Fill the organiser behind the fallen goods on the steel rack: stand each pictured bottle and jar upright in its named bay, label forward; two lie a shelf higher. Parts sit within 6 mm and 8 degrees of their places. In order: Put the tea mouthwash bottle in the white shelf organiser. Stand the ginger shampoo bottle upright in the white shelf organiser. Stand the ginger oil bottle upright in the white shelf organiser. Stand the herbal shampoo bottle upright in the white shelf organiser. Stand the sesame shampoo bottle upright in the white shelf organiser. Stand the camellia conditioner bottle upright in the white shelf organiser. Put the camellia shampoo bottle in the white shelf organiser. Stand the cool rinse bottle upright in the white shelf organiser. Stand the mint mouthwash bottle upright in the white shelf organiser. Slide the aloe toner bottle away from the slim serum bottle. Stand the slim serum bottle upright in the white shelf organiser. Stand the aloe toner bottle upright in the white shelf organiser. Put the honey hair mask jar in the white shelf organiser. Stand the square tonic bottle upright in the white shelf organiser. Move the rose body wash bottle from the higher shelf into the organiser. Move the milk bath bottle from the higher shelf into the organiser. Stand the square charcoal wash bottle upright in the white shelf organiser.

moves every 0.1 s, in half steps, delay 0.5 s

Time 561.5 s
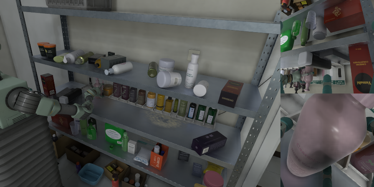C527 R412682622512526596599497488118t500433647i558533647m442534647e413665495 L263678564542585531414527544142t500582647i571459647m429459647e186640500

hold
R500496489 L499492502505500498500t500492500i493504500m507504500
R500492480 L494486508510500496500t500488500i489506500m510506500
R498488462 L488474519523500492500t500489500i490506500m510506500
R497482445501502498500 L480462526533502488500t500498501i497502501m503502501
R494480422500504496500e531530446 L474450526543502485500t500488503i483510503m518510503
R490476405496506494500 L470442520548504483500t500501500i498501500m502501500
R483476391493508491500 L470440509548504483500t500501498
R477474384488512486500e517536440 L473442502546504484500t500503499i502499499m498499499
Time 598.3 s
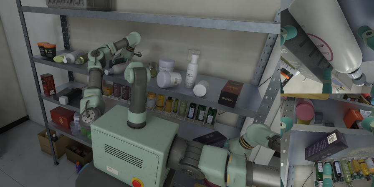C527 R618659402491592537427468561118t500433647i558533647m442534647e633593311 L474594548463585538561553442106t500561647i553470647m447469647e448569480

hold
Lt500489500i493504500m507504500
Lt500485500i490506500m510506500
Li490506500m510506500
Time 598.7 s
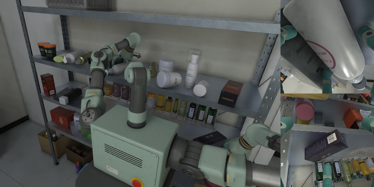C527 R617659402491592537427468561118t500433647i558533647m442534647e633593310 L472596549462586535563552442106t500561647i553470647m447469647e448570480

Lt500500499
Lt500486498i479513497m520512497
Lt500472494i465522489m534521489
Lt500466492i464523487m535523487
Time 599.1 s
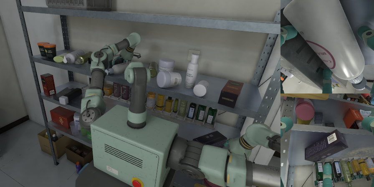C527 R618659402491592537427468561118t500433647i558533647m442534647e633593311 L473596549462586535563552442098t500555647i550471647m450471647e448570480

L497498497t500460489i471524486m529524486
Lt500467493i483518492m517518492
Lt500475496i495513497m505513497
Lt500482498i504509500m496509500
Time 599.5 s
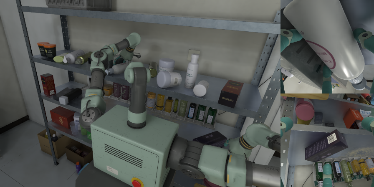C527 R618659402491592537427468561118t500433647i558533647m442534647e633593310 L473596549462586535563552442085t500553647i542475647m459475647e448570480

Lt500486499i508507502m492507502
Lt500489499i511505502m489505502
Lt500491500i513504503m487504503
L497498497t500493500i512504502m488504502
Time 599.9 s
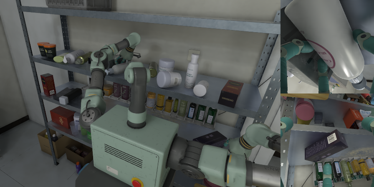C527 R618659402491592537427468561118t500433647i558533647m442534647e633593311 L473596549462586536563552442058t500551646i520477643m480477643e448570480

L500498496t500494500i510504501m490504501
L504496491i508504501m492503501
L508494486t500495500i507503501m493503501
L514494482
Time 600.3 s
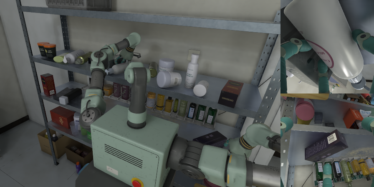C527 R618659402491592537427468561118t500433647i558533647m442534647e633593311 L473596549462586536563552442065t500551646i526476645m474476645e448570480

L517496479t500496500
L517500479t500497500i504503500m497503500
L517504481t500498500m497503500e509488493
L512508486
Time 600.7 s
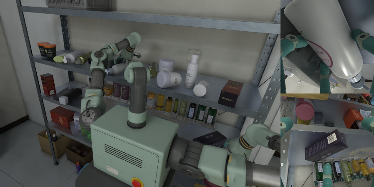C527 R618659402491592537427468561118t500433647i558533647m442534647e633593311 L473595548462585535563552442073t500550647i532475646m467475646e448569480

L508510490i504502501m496502501
hold
Li504503501m496503501
Lm494507500
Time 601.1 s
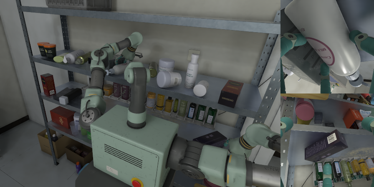C527 R618659402491592537427468561118t500433647i558533647m442534647e633593311 L476594545462585536563552442075t500547647i536474646m465474646e449567479

Li504505500m494508500
L497498497500500500500i505505500m494508500
Li505506500
Li505506500m494507500
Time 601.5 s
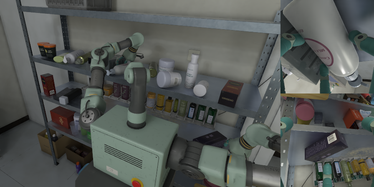C527 R618659402491592537427468561118t500433647i558533647m442534647e633593311 L478595544462585536563553442077t500547647i537472646m463471646e449565478

Li505507500m495507500
Li505507500m495507500
L496498498500500500500t500497499
Lt500496499i504507500
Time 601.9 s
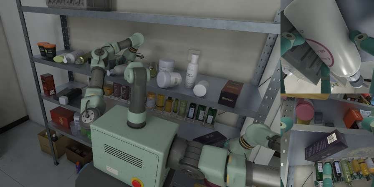C527 R618659402491592537427468561118t500433647i558533647m442534647e633593311 L478595544462585536562553442078t500547647i538474646m461474646e449565478

Lt500495499
Lt500493500
Li502505500m498505500
L496498498t500492500
hold
Lt500491499m499504500
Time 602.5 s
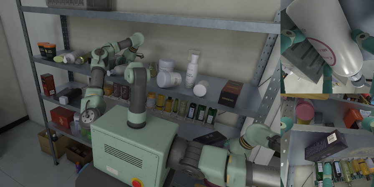C527 R618659402491592537427468561118t500433647i558533647m442534647e633593311 L478594544461585536562553442081t500550646i541477646m458478646e449565478

Lt500490499i501505500
Lt500499500i509500500m491499500
Lt500510501i519495500m482494500
Lt500514500i521493499m480492499
Lt500514500i517492499m486492499
Lt500507499i502495499m499495499
Li495497500m504498500
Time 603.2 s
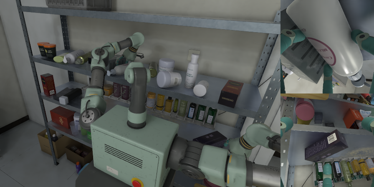C527 R618659402491592537427468561118t500433647i558533647m442534647e633593311 L478594544461585536562553442081t500549647i542477647m458477647e450565478

Li493499500m505499500
hold
Lm502500500
hold
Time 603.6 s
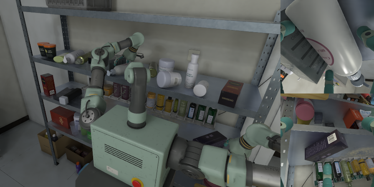C527 R618659402491592537427468561118t500433647i558533647m442534647e633593311 L478594544461585536562553442116t500562647i562470647m439470646e449565478

hold
hold
hold
hold
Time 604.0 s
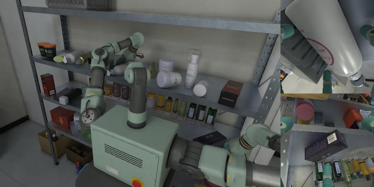C527 R618659402491592537427468561118t500433647i558533647m442534647e633593311 L478594544461585536562553442114t500564646i557468646m444468646e449565478

L495498496
hold
hold
L494498498
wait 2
L494500498499500497500
L492502499500500494500
L487504499500502489500
L483504499499504487500
L480506496498506484500
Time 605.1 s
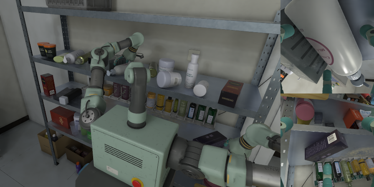C527 R618659402491592537427468561118t500433647i558533647m442534647e633593311 L477594544461585536562553442114t500564646i556468646m444468646e449565477

L478508495499506482500
L481506494499504482500
L484506496498504484500
L489504495498504488500
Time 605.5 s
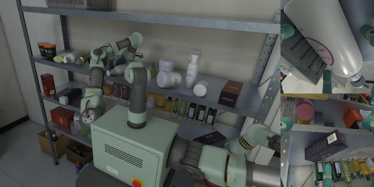C527 R618659402491592537427468561118t500433647i558533647m442534647e633593311 L477595544464586536564551442114t500564646i556468646m444468646e447565478

L493502497499502493500
hold
L497498497501500498500
hold
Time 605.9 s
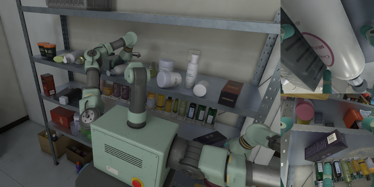C527 R618659402491592537427468561118t500433647i558533647m442534647e633593311 L474597543474589536567544440114t500564646i556468646m444468646e439568478

hold
hold
Lt500493500i492504500m508505500
Lt500489500i489506500m511506500
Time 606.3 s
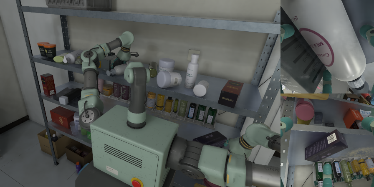C527 R618659402491592537427468561118t500433647i558533647m442534647e633593311 L473597543480591536568540438114t500564646i556468646m444468646e436569478

Lt500490500i489506500m511506500
Lt500493500i489506500m511506500
Lt500507500i489506500m511506500
Li490506500m499500500
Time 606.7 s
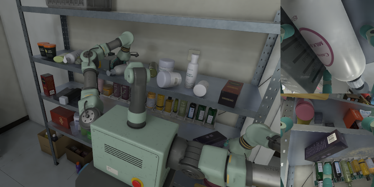C527 R618659402491592537427468561118t500433647i558533647m442534647e633593311 L473597543480591536568540438113t500564646i556468646m444468646e435569477

Lt500490500i488508498m513509498
Lt500473498i474516492m528517492
L499498497t500463493i464521483m540523483
Lt500465493i469521485m531522486
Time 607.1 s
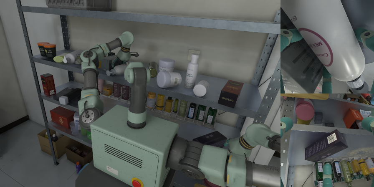C527 R618659402491592537427468561118t500433647i558533647m442534647e633593311 L473597543480591536568540438088t500555647i543475646m457474646e435569477

Lt500456488i474525484m524524486
Li486525490m514525490
Lt500459489i489526490
Li490527490m513526489
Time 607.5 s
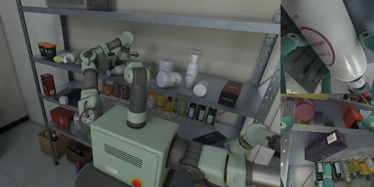C527 R618659402491592537427468561118t500433647i558533647m442534647e633593311 L473598543480591536568540438069t500556647i528479645m471478645e435569477

Lt500461490i493527490m511526490
Lt500462491i495527492m508525491
L497496497t500463491i497527492m506525492
L497492497t500463492i499527493m504525493
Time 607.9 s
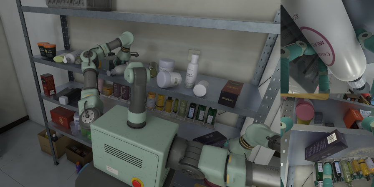C527 R618659402491592537427468561118t500433647i558533647m442534647e633593311 L473598543480591536568540438054t500554646i514480642m482480643e435569478

L499488493502504501500m503525493
L500484485503510503500i500527494
L497480477505516504500t500462492i501527494m502524494
L495480470507520503500m501525494
L494482472507518503500i501526493m499526494
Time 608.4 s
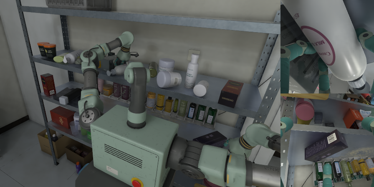C527 R618659402491592537427468561118t500433647i558533647m442534647e633593311 L473597543480591537568540438054t500555646i515482642m482481643e435569477

L495482476506514502500
L497486486502508501500t500462492i501524493m498525494
L499490491
hold
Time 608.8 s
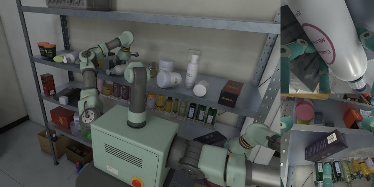C527 R618659402491592537427468561118t500433647i558533647m442534647e633593310 L473596541481590540563542435054t500557646i517483643m483482643e433569477

hold
hold
Lt500460492i500525493m500525493
hold
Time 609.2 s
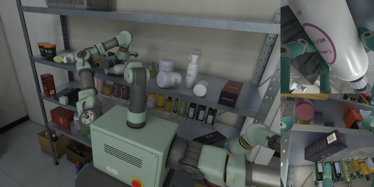C527 R617659402491592537427468561118t500433647i558533647m442534647e633593310 L472594538483588544557545431054t500558646i517484643m482483643e429569475

hold
hold
L500492496
hold
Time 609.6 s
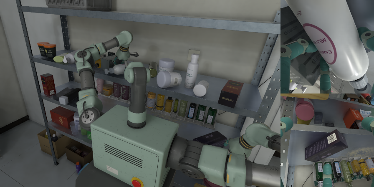C527 R618659402491592537427468561118t500433647i558533647m442534647e633593311 L472594538483588544557545431054t500558646i516484643m482484643e429568475

Lm499524494
L498494495
hold
L498494495501502498500i501524494
L498492490501506498500
L495490481501512498500
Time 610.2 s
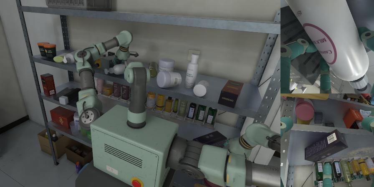C527 R617659402491592537427468561118t500433647i558533647m442534647e633593311 L472594538483588544557545431054t500558646i516484643m482484643e429568475

L491486464503526499500
L490482446503542497500
L489480428502558494500t500461493m498523495
L488480419500566494500
L490486416500572496500e434546486
